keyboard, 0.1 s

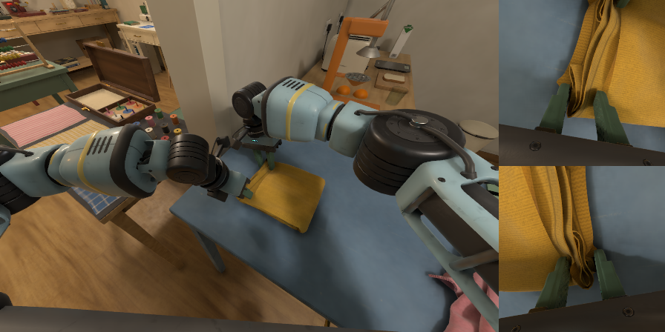R 54 404 370, 24 96 -15, -81 29 51, 30. L -17 402 263, 44 87 23, 82 -28 -51, 30. Base. Head 3 48. Camera 1223, 0 74 67, 100 0 0

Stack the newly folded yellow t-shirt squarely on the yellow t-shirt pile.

R> d1 r1 s1 x6 L> d1 r1 s1 x6
